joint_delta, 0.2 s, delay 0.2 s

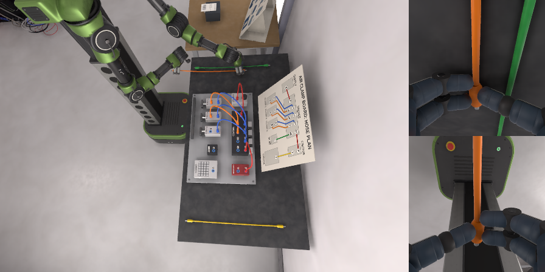R joints -45 -11 106 40 -85 133, 215 42 844, -33 -10 -94, 16 -99 5, 4, tips 0 -10 127, 12 11 131, -12 12 132. L joints -24 32 46 -42 -77 -55, 674 45 824, 34 -8 -94, 11 99 -5, 4, tips 0 9 127, 12 -12 130, -12 -12 132. Torso joints 700. Base. Camera 597 -844 2014, -12 33 -94, 99 5 -11

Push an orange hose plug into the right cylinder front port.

R500500500500500500496t500507496i500493497m500491495 L500500498499501501496t500493496i500508496m500509495 B500500500
